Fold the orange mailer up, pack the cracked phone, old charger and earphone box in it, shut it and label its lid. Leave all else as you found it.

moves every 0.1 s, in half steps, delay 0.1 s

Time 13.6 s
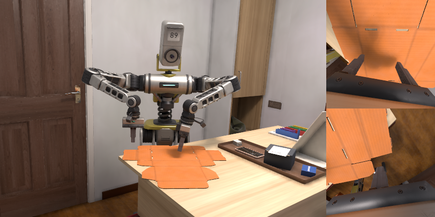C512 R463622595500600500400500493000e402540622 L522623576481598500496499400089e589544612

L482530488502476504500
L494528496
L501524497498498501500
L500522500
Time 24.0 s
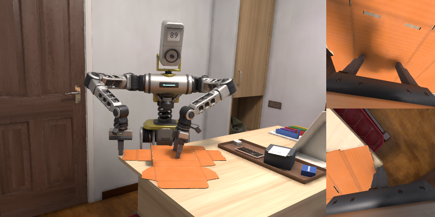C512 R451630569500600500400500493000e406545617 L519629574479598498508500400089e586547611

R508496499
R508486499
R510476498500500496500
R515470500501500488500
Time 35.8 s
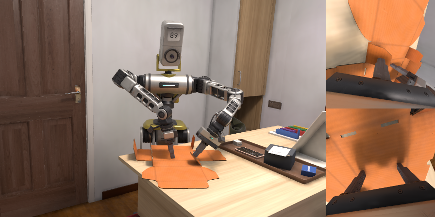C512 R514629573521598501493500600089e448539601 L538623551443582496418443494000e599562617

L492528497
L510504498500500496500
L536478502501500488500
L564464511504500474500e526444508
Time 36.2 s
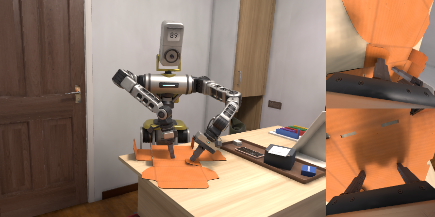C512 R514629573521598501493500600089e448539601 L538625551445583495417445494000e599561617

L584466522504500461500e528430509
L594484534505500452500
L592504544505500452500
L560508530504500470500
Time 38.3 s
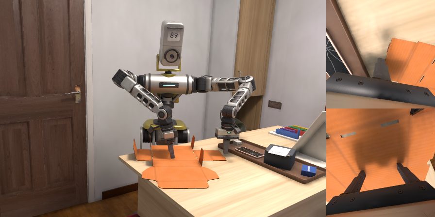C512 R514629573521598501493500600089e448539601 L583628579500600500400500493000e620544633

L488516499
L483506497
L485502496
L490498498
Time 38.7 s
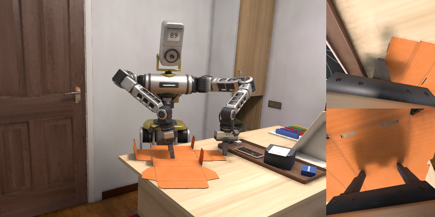C512 R514629573521598501493500600089e448539601 L582630579500600500400500492000e619545632

L492488497
L490478498
L485470496499500512500
L479468496499500522500
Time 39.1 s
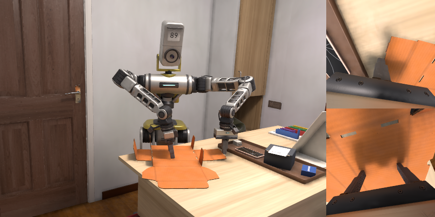C512 R514629573521598501493500600089e448539601 L581627579500600500400500492000e620544632

L469466494498500534500
L460470494496502541500
L449476494497502543500
L442482493498500540500
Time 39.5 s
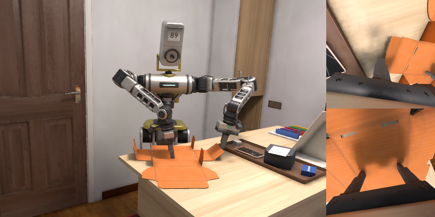C512 R514629573520598501493500600089e448539601 L577619578477597498403477493000e624545638

L441492491497500538500
L444500492497500537500
L447510493499500531500
L447516493498500525500
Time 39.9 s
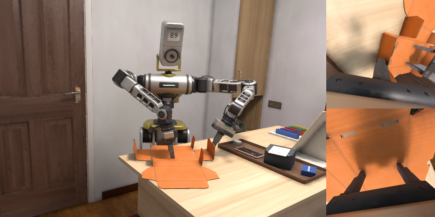C512 R514629573521598501493500600089e448539601 L564618578452587496413452493000e626550640

L444520492498500516500e487514482
L445522494500500509500e483506477
L460526494
L479526496
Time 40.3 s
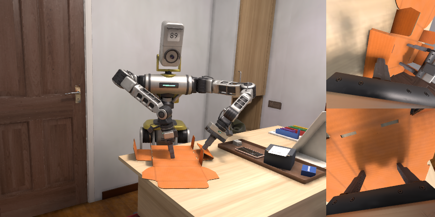C512 R514629573521598501493500600089e448539601 L553623577443582496418443494000e622554635

L505506498500500496500
L527478501500500491500
L540446502502500479500
L539430500503500472500
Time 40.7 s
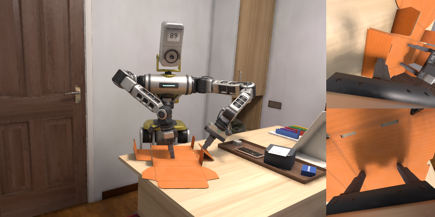C512 R514629573521598501493500600089e448539601 L557618577449586496414449494000e623550636

L525450498504500479500
L510484498
hold
L501502497500500500500
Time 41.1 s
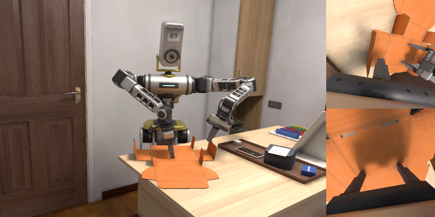C512 R514629573521598501493500600089e448539601 L560611577458591497410458493000e623545636

hold
hold
R497514499 L494496507501500497500
R494500496501500497504 L485490520501500493510
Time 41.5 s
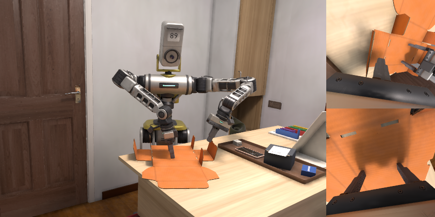C512 R514629573521598501493500600089e448539601 L560611577458591497409458493000e623545637

R477484482501500493500 L470482540502490490507
R458468464500500489503 L453476561504476489516e499462507
R447474456501500487500 L445480568506458495500e500462509
R449496455502500484500 L444490565509440505500e503472512
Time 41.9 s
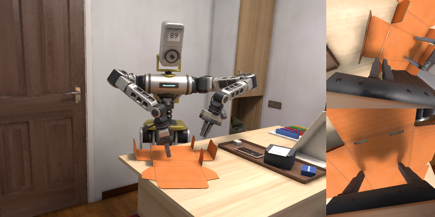C512 R507624567528596502493500600096e438540602 L550607589465594493409465476010e623538638

R457514462501500488500 L445498558508430512518
R473514475499500494500 L446500550507432515500
R486512489500500496500 L449502547507436515500e494496492
R494516496 L445508540507438515515e486524473
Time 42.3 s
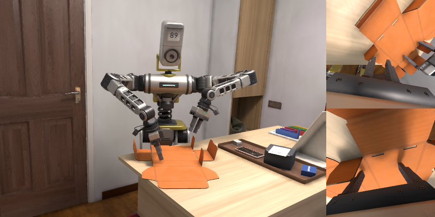C512 R500627561534594503493500600096e432545603 L539606601464591479435459435028e623535639

R498520496 L433514528507438515500e473552451
R499522498 L423520519505438515514e449572431
R500516500 L411528511505438515500e420572415
L402536502504438518507e395568411
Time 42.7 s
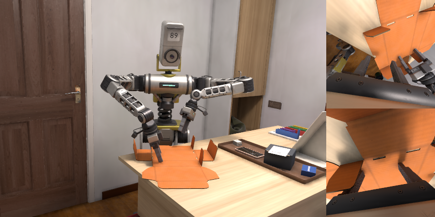C512 R500629561535594502493500600096e432547603 L525610606466588468469457415057e617545629

L408548495503446516500e389566429
L424556492503460512500
L450550492501478506500
L474542492
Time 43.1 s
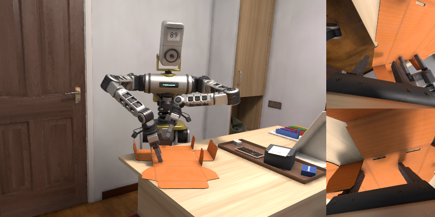C512 R500629561535594502493500600096e432546603 L506621605470586458506458409064e592562613

L490524493500498500500
L498510496
hold
hold
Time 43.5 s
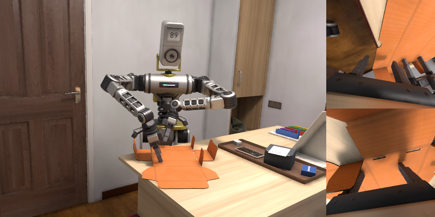C512 R500629561535594502493500600096e432547603 L505624605471586458507458410064e590564613

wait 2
L502500499
hold
L501500497
hold
L501500497
hold
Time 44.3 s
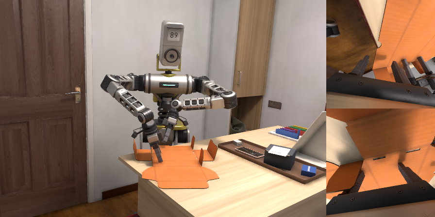C512 R500629561535594502493500600096e432547603 L505624605471586458507458410064e591564613

L498512496
L496538491
L497544479
L502518464
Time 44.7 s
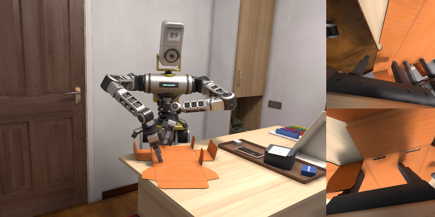C512 R500629561535594502493500600096e432547603 L504630603471586458507458410064e590567614

L503488463
L501468478e505470496
L501460488500498500500e505470496
L506454484498498501500e511470500
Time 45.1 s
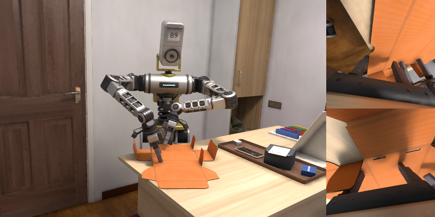C512 R500629561535594502493500600096e432547603 L505626598471586458506458409065e591564613

L511454475501498502500e517468503
R499518503 L516458467507500501500e520466506
L519470459516500502500e521470508
L523484453525498502500
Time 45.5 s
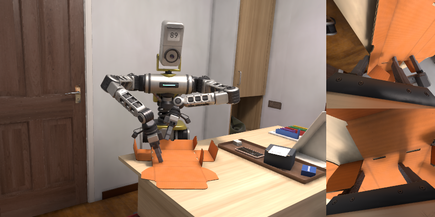C512 R500629560535594502494500600095e432547603 L507617593470588464507465407065e595556614

L524504450534498502509
L523530454538498503500
L517548464537500503512
L512554468530500504500
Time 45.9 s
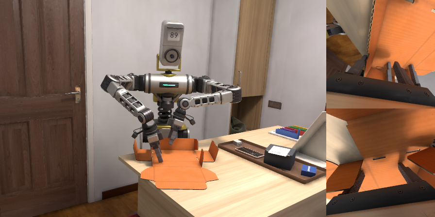C512 R500629560535594502494500600095e432547603 L511620586469594486508488401086e597556615

L507552473521498502505
L504548480513498501500
R496508502 L501538488509500500500
R495492498500498504500 L501526493
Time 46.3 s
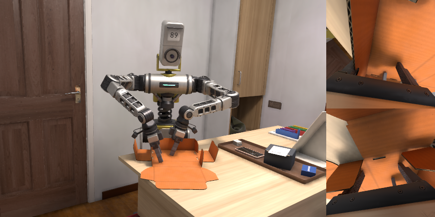C512 R500629561535594502493500600095e433547603 L512628581466594499508502400091e593563614

R495476478496498506494 L503526497504500498492
R493464446490498513500 L503526501
R486470430487500521495
R472480432488502532500
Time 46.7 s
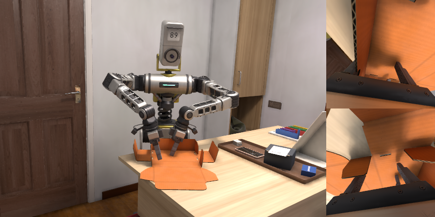C512 R498623552525597497493505600086e438543602 L512629580467594497508500400084e593563614

R459492448490502535500
R459496472493502534500
R469500490496502526500
R485502496
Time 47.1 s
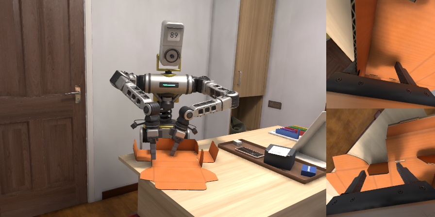C512 R491621545504600492492509599086e445541601 L512629580467594497508499400084e594563614

hold
hold
hold
R499504512500504500497 L502524505510500498496
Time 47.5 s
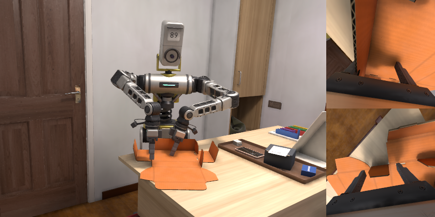C512 R490621545501600491492509599086e446540601 L512629580467594497508499400084e594563614

R497504523500508500500e477496504
R498494525e471498504
R498486525
R499480531504500500500
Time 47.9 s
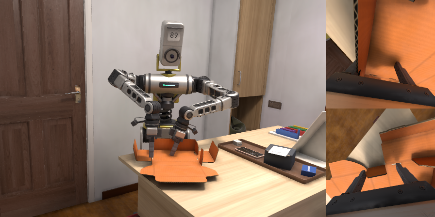C512 R489619549501599490496510599085e441538602 L512629580467594497508499400081e593563614

R500480539509500500500
R500486548512500501500
R500492553513500501500
R499500555516500502500
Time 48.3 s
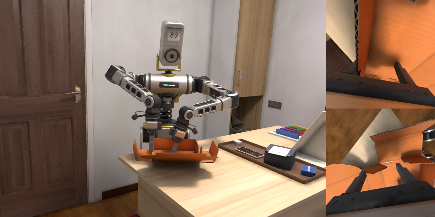C512 R489614556501600492497508600085e438534603 L512629580467594497508500400081e593563614

R499508555516500502491
R499520551516498502500
R498528545516498502491
R498534534
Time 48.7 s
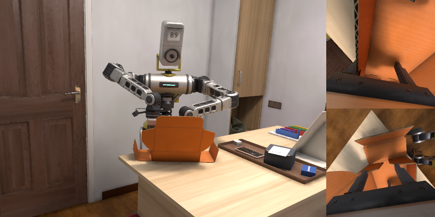C512 R489613566500600499496501600067e435532605 L512629580467594497508499400081e593563614

R497532523506500499500
R499528512
R500524504
hold
